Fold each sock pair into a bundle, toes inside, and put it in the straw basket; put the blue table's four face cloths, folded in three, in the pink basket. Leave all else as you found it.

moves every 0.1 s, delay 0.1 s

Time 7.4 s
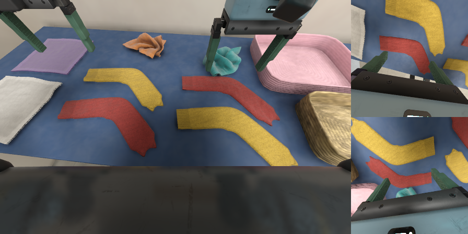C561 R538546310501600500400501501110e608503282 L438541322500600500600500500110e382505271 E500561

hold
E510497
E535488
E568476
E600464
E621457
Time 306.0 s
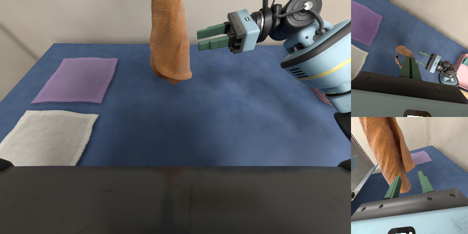C561 R519545337403524503503500600046e618559279 L499491329500591541598492519003e436476277 E500561

hold
R500500500
hold
hold
hold
hold
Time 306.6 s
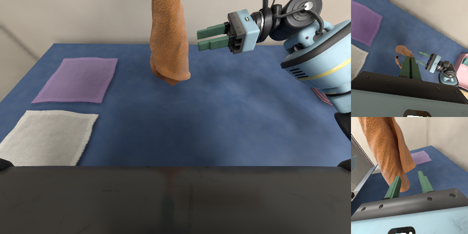C561 R519545337403524503503500600046e618559279 L499491329500591541598492519003e436476277 E500561

hold
hold
hold
hold
hold
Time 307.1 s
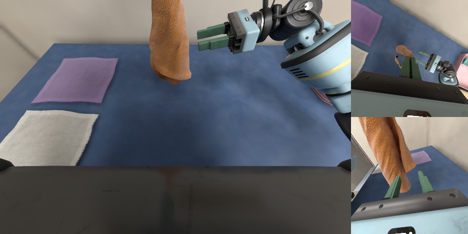C561 R519545337403524503503500600046e618559279 L499491329500591541598492519003e436476277 E500561

hold
hold
hold
hold
R492501502
R485502503
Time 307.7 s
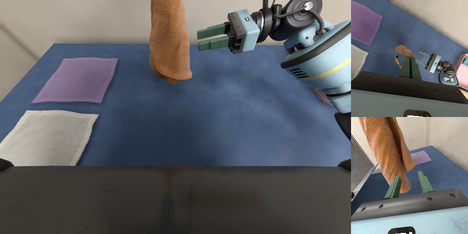C561 R519545337403524503503500600046e618559279 L499491329500591541598492519003e436476277 E500561

R481502503
R482502503
R482502502
R482502501
R482502501
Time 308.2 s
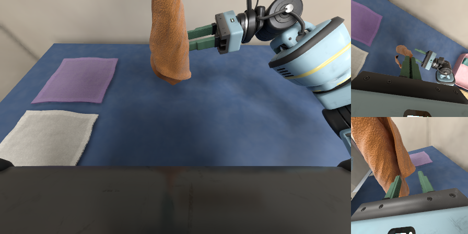C561 R510546339403524503503500600046e612559284 L499491329500591541598492519003e436476277 E500561

R482503501
R482503500
R483503500
R490502500
R497501500
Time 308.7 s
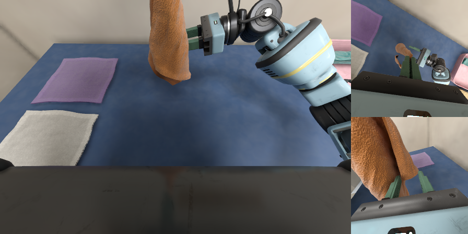C561 R500547339403524503503500600046e606560287 L499491329500591541598492519003e436476277 E500561

hold
hold
hold
hold
hold
